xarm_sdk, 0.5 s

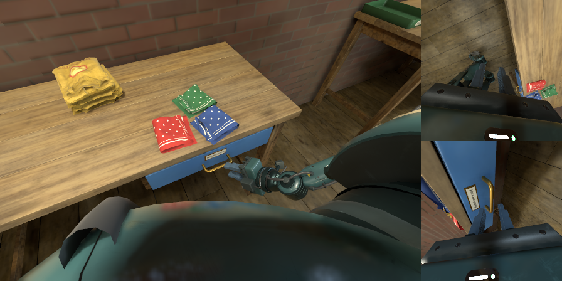R 352 -223 748, 75 39 -53, -49 -22 -84, 28. L 281 348 1094, 7 -5 -100, 83 -55 9, 29. Base. Head -25 52. Camera 97 -32 1306, 56 -26 -79, -42 -91 0
right.set_servo_cartesian([352.0, -222.6, 747.6, -122.4, 1.5, -63.1])
right.set_gripper_position(220)
left.set_servo_cartesian([280.9, 347.6, 1094.0, 174.9, 0.2, 56.7])
left.set_gripper_position(220)
base.move(0.0, 0.0, 0.0)
head.move(-25.0, 51.9)

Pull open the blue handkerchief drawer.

right.set_servo_cartesian([371.7, -211.6, 735.1, -123.0, 12.6, -70.3])
left.set_servo_cartesian([281.1, 347.5, 1093.9, 174.9, 0.2, 56.7])
